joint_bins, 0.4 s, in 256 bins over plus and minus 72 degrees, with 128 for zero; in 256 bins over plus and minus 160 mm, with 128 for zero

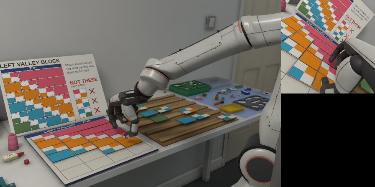R joints -22 -15 134 -44 28 43, 519 145 46, 10 0 -100, 100 1 10, 34, tips 21 28 161, 22 105 162, 9 62 105, -14 55 90, -31 56 81. Torso joints 316. Base. Camera -243 666 479, 75 -60 -30, -62 -78 2

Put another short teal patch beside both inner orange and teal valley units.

155 138 118 175 122 68 64 128 128 128 128 128 128 128 128 128 128 129 130 128 128 130 128 128 128 128
